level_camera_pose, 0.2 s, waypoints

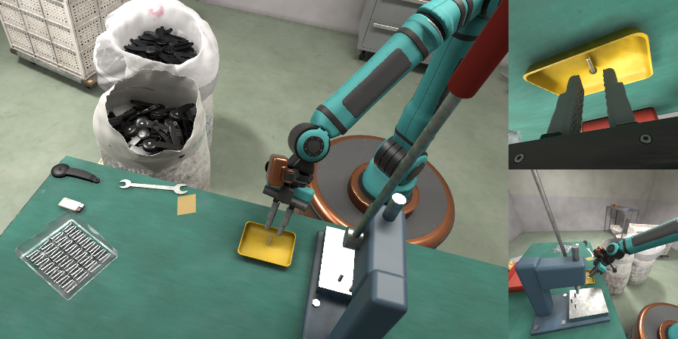R 136 805 557, -26 80 -54, 90 0 -43, 22. Camera 846, 8 73 68, 99 -11 0
R534701389474580446590500457022

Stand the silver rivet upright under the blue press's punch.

R533703389474580446590500457022
